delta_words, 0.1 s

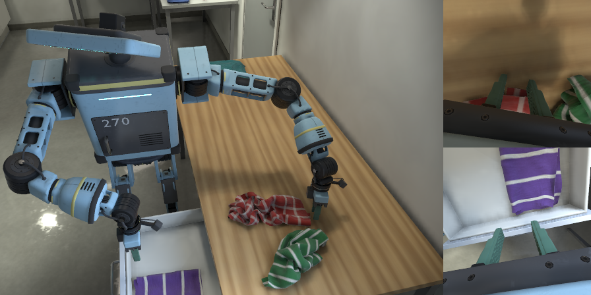R -278 1034 711, 0 100 0, 22 0 -98, 48. L 366 1094 924, -2 99 -17, -9 -17 -98, 35. Base. Camera 1893, 0 64 77, 100 0 0

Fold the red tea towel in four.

L left 8 down 1 away 1 B500500500
